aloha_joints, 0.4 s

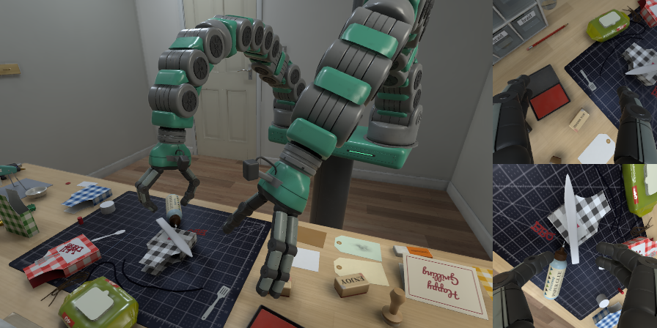R joints 6 20 -10 11 11 20 23, 832 -100 851, 25 4 -97, 94 -24 23, 60, tips 0 -39 138, 12 38 138, -12 38 138. L joints -7 17 8 16 13 11 45, 874 166 891, 53 -22 -82, -45 -89 -5, 126, tips 0 75 146, 12 -74 147, -12 -74 147. Camera 1112 358 1171, -72 -57 -40, -62 79 -1
[-0.125, 0.296, 0.135, 0.286, 0.235, 0.188, 0.791, 1.00, 0.000, 0.075, 0.146, 0.012, -0.074, 0.147, -0.012, -0.074, 0.147, 0.103, 0.347, -0.180, 0.189, 0.185, 0.357, 0.398, 0.47, 0.000, -0.039, 0.138, 0.012, 0.038, 0.138, -0.012, 0.038, 0.138]

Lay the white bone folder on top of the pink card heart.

[-0.125, 0.296, 0.134, 0.286, 0.234, 0.187, 0.792, 1.00, 0.000, 0.075, 0.146, 0.012, -0.074, 0.147, -0.012, -0.074, 0.147, 0.037, 0.255, -0.117, 0.337, 0.305, 0.197, 0.179, 0.47, 0.000, -0.039, 0.138, 0.012, 0.038, 0.139, -0.012, 0.038, 0.138]
